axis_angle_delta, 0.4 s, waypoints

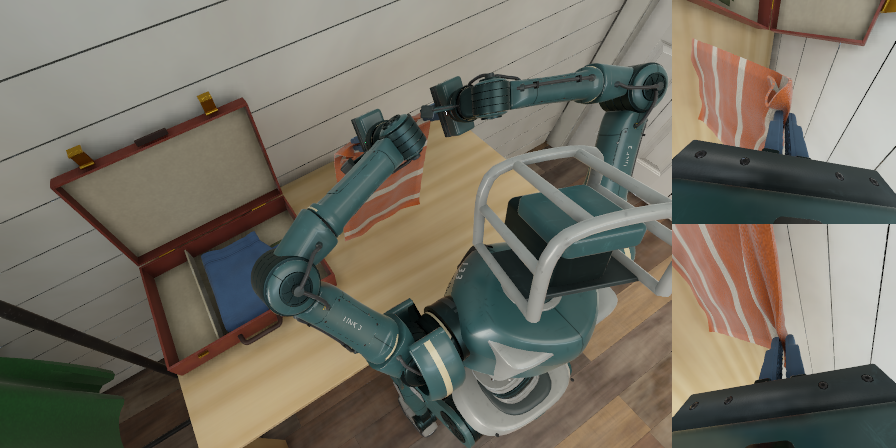R 458 -95 437, 74 0 -67, 67 0 74, 7. L 457 97 450, 75 0 -66, 66 0 75, 5. Base. Camera -41 373 1006, 51 -20 -84, -49 -87 -9

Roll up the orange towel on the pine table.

right position: -0.1 -0.2 0.0; rotation: 0.27 -0.96 0.05 0.5; gripper: 0.5
left position: 0.0 -0.1 0.0; rotation: 0.52 -0.84 0.19 0.2; gripper: 0.5
base: 0.0 -5.1 0.1
